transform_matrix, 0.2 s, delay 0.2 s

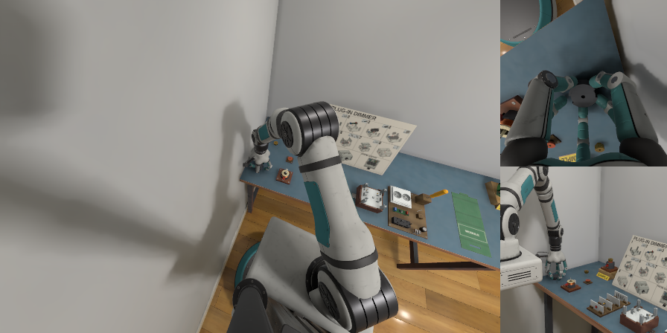R 474 389 868, 0 0 -100, 97 25 -1, 42, tips 0 -30 147, 27 -9 147, 16 23 147, -18 23 147, -37 -12 146. Base. Camera 2 219 1738, 44 21 -87, 43 -90 0
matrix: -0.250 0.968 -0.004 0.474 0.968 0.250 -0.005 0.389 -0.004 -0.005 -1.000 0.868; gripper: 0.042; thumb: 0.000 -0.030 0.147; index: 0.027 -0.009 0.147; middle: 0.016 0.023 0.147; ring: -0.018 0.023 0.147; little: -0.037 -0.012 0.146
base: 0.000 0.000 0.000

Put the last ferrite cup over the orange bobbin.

matrix: -0.250 0.968 -0.004 0.474 0.968 0.250 -0.005 0.389 -0.004 -0.005 -1.000 0.875; gripper: 0.027; thumb: 0.000 -0.022 0.144; index: 0.021 -0.005 0.144; middle: 0.011 0.018 0.144; ring: -0.007 0.015 0.142; little: -0.036 -0.011 0.147
